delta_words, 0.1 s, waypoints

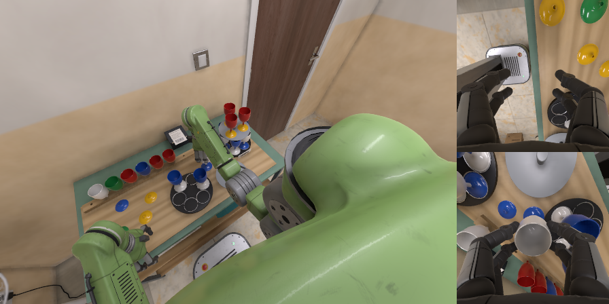R -122 638 428, 1 100 0, -6 0 -100, 41, tips 19 -28 146, 18 29 145, -18 29 146, -18 -29 146. L -296 662 31, 0 100 0, -47 0 88, 73, tips 18 44 147, 18 -44 146, -18 -45 147, -18 44 146. Base. Camera 1622, 0 82 57, 100 0 0

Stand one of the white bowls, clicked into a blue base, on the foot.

R left 74 up 5 near 46 ccw 7 close 15t499513497i500479494m500481495r500519495 L right 1 tipaway 0 open 1i500500500m500500499r500500500 B500500500
